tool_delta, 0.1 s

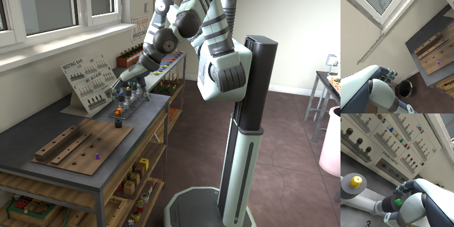R -186 549 1520, 1 100 0, -78 1 63, 45, tips 13 11 105, 19 68 106, 6 68 105, -9 34 55. L -103 318 764, 0 100 0, 100 0 6, 81, tips 13 10 103, 18 -89 104, 3 -89 105, -11 -90 102. Base. Camera 662, 2 43 90, 100 -5 0

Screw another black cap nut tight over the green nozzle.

R500502500499500457501t500500500i500500500m500500500r500500500 L500500500500500500500 B500500500
